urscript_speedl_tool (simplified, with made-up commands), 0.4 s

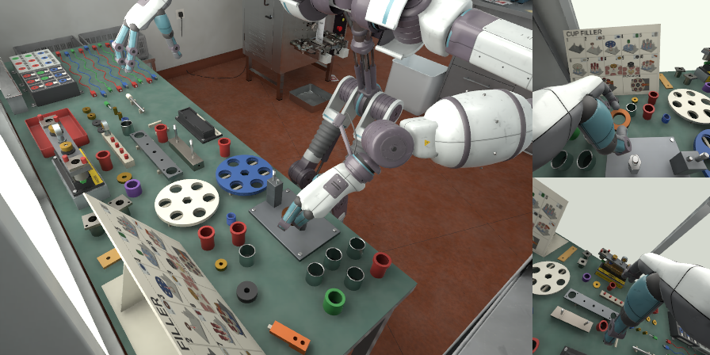R -291 404 919, 0 100 0, -78 0 -62, 119, tips 21 -14 152, 30 130 154, 6 130 155. L 79 585 531, -38 89 26, 59 1 81, 25, tips 24 -29 134, 24 -91 138, 9 -56 78. Base. Camera 710, 2 67 75, 100 -3 0

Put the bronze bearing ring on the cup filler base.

right: speedl(in_tool([0.000, 0.000, 0.000, 0.00, 0.00, 0.00]), a=5)
right: rq_move(0)
right: set_thumb([0.000, 0.000, 0.000])
right: set_index([0.000, 0.000, 0.000])
right: set_middle([0.000, 0.000, 0.000])
left: speedl(in_tool([0.024, 0.149, 0.010, 0.00, 0.00, 0.00]), a=5)
left: rq_move(234)
left: set_thumb([0.000, 0.000, 0.000])
left: set_index([0.000, 0.000, 0.000])
left: set_middle([0.000, 0.000, 0.000])
set_base([0.000, 0.000, 0.000])
